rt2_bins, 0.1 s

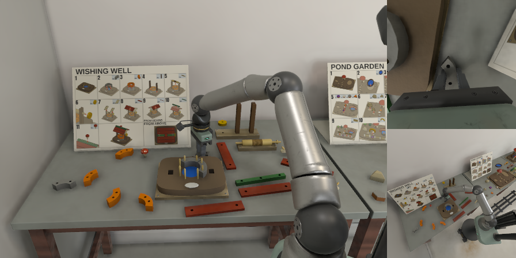R 520 -362 915, 0 1 -100, 75 -66 0, 25. Camera 71 585 1611, 40 -78 -48, -89 -45 -1

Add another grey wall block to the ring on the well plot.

0 128 128 132 128 128 128 225
